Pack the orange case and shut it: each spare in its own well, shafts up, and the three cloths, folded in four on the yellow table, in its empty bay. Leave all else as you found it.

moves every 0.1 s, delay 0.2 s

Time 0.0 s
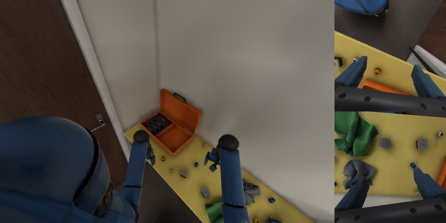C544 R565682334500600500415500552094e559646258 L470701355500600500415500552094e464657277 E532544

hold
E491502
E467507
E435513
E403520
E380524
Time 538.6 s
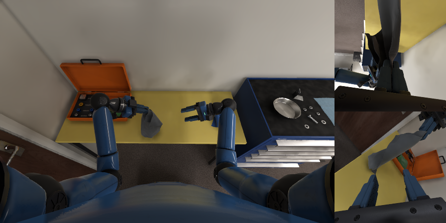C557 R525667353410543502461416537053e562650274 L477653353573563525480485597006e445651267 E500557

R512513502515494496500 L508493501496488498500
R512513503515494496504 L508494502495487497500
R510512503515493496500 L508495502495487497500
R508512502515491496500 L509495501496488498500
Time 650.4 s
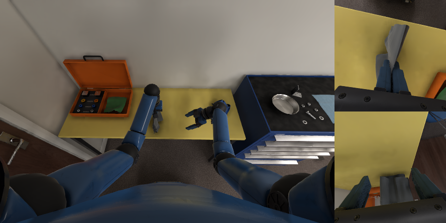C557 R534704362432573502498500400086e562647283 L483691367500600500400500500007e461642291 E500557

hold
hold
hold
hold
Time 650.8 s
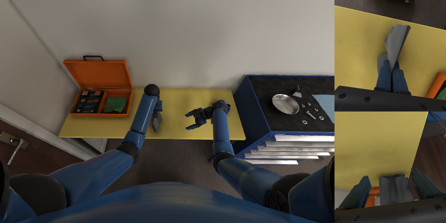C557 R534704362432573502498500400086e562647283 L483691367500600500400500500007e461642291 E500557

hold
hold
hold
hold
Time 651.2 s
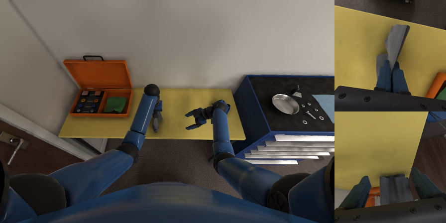C557 R534704362432573502498500400086e562647283 L483691367500600500400500500007e461642291 E500557

hold
hold
hold
hold
hold
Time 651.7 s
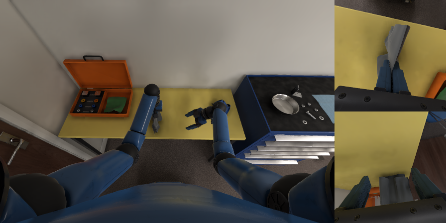C557 R534704362432573502498500400086e562647283 L483691367500600500400500500007e461642291 E500557

hold
L495503499500500498500
L490508499500500495500
L488510499500500493500
L487510500500500493500
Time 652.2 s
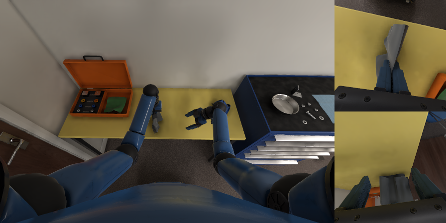C557 R534704362432573502498500400086e562647283 L481692367502600500400502500007e460642290 E500557

L487510499500500492500
L487510499500500492500
L487510499501500492500
L488511499501500491500
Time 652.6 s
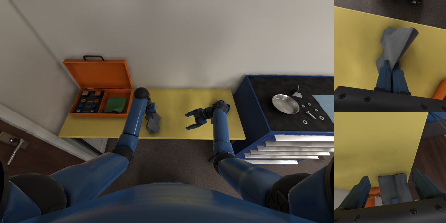C557 R534704362432573502498500400086e562647283 L477696366512599500401512500007e456644288 E500557

L488511499500500491500
L488511499500500491500
L489512499500500490500
L489511499500500490500
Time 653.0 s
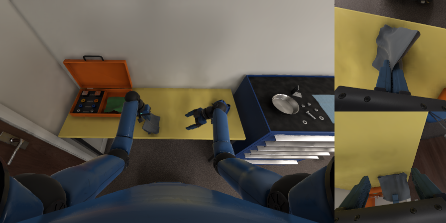C557 R534704362432573502498500400086e562647283 L471702366527596500404527500007e451645286 E500557

L489511499500500491500
L489511499500500491500
L489511499500500491500
L489511499500500491500
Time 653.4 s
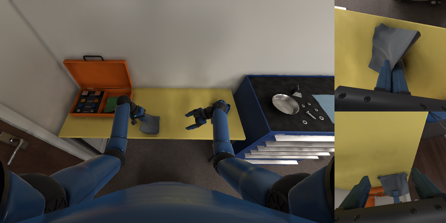C557 R534704362432573502498500400086e562647283 L466707365541591500409541500007e447645286 E500557

L490510499500500491500
L490509499500500491500
L491508499500500492500
L491508499500500493500
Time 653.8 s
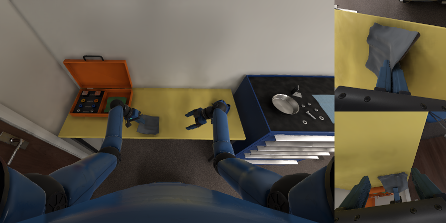C557 R534704362432573502498500400086e562647283 L461712365554584500416554500007e443644288 E500557

L491508499500500493500
L492506499500500494500
L496503499500500497500
L499500500
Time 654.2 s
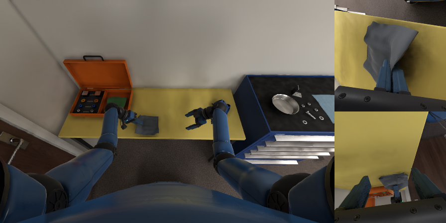C557 R534704362432573502498500400086e562647283 L457716365563578500422563500007e438642292 E500557

hold
hold
R493500498500504501500
R484501495500508502500
R477502492501511502500
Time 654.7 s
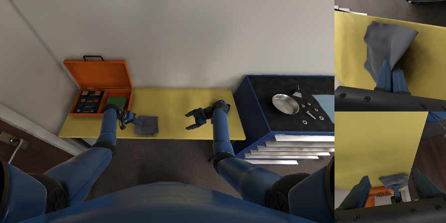C557 R534704362432573502498500400086e562647283 L456716365564577500423564500007e437641293 E500557

R473501492501513502503
R470501491501515503500
R470501491501515503500
R470502490501515503500
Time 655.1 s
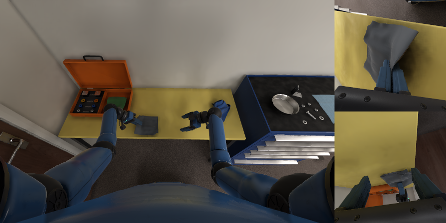C557 R525704359431571513482501402086e559650273 L456716365564577500423564500007e437641293 E500557

R471502491501516503504
R471502491501516503500
R471503491501515503500
R471505492502514504500
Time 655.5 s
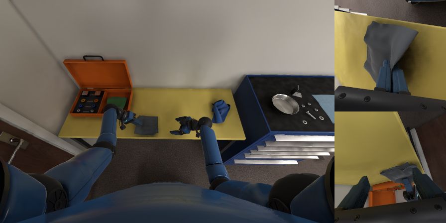C557 R511705355433568530459501409090e556653258 L456716365564577500423564500007e437641293 E500557

R471507494503514504500
R471508495503514503500
R471509496504514503500
R472510496504514503500
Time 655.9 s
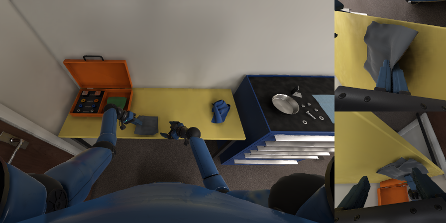C557 R498707352439564547440500420090e556654249 L456716365564577500423564500007e437641293 E500557

R473510496503513503500
R475508496503511503500
R478507496502510503500 L500500500500500499500
R482506497502509503500
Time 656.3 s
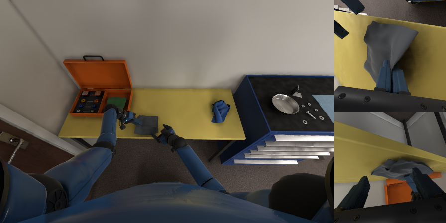C557 R487711350447559560425501433090e556654248 L456716365564577500423564500007e437641293 E500557

R485504498502507502500
R489503498501505501500
R494501499
hold
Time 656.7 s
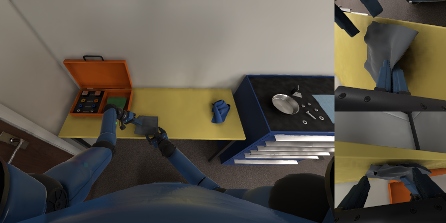C557 R477714349455555570416500446090e554654251 L456716365565576500424565500007e437641293 E500557

hold
R508499498
R516498496500498500500 L500499500500500501500
R524496494499496500500 L503494500500500505500
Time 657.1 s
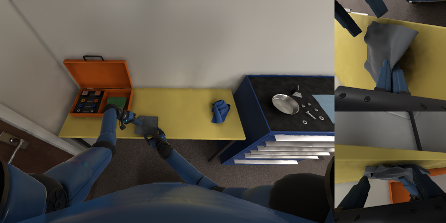C557 R476715348456554572415500447090e553653252 L456716365565576500424565500007e437641293 E500557

R530495493499496499500 L507489500500500508500
R534494491499495499500 L510486500500500511500
R535494491498495499500 L511484500500500513500
R535494492498495499500 L511483501500500513500
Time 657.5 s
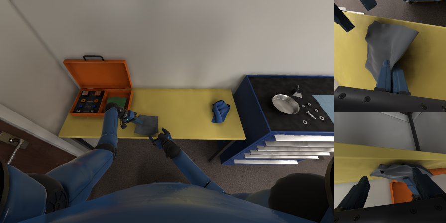C557 R484714346453555569417500444090e559654245 L457714365561579500421561500007e440643290 E500557

R535495494499494498500 L511483502500500513500
R535496497499493498500 L511484501500500514500
R535497500498492498500 L511484501500500513500
R535497504498491498500 L512484502500500512500
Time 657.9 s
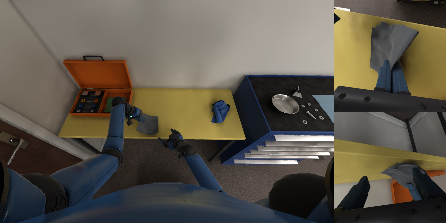C557 R499711343449558564422499438090e562653236 L462707365544590500410544500007e445645286 E500557

R535497507499490497500 L513484502500500511500
R535498507498490497500 L515485502500500510500
R535499507498490497500 L515485502500500510500
R533499507498491497500 L515485502500500510500
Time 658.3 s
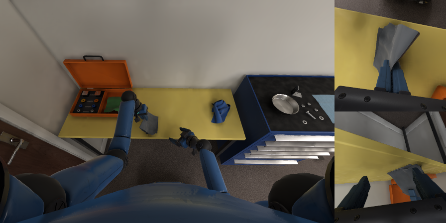C557 R515709343443561555430500428090e558653235 L467700366526597500403526500007e450645286 E500557

R529499505498492497500 L515486501500500509500
R522499504498494498500 L515487501500501509500
R515500503498496498500 L516489501500501509500
R508500502 L518492501499500507500
